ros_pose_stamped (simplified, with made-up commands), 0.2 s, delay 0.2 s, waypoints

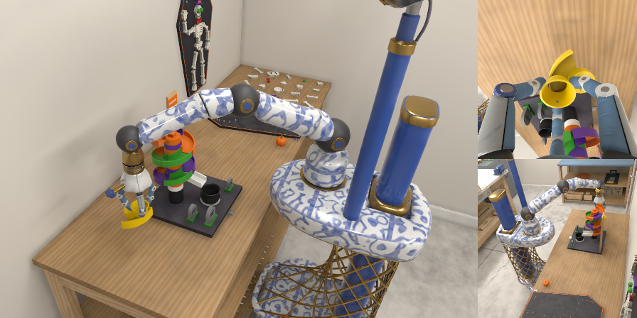R 548 385 157, 0 1 -100, 71 -70 -1, 42, tips 0 -29 146, 25 14 146, -25 15 146. Base. Camera -28 1091 999, 28 -75 -59, -93 -38 5
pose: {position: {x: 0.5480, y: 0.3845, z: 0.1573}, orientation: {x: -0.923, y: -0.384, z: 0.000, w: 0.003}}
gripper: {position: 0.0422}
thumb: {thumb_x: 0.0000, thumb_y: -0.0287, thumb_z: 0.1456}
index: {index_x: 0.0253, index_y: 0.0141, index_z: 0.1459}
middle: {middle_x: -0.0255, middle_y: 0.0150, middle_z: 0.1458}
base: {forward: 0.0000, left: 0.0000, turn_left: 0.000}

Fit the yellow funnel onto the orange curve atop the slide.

pose: {position: {x: 0.5436, y: 0.3700, z: 0.2748}, orientation: {x: -0.925, y: -0.380, z: 0.003, w: -0.002}}
gripper: {position: 0.0279}
thumb: {thumb_x: 0.0000, thumb_y: -0.0120, thumb_z: 0.1392}
index: {index_x: 0.0035, index_y: 0.0023, index_z: 0.1357}
middle: {middle_x: -0.0030, middle_y: 0.0021, middle_z: 0.1354}
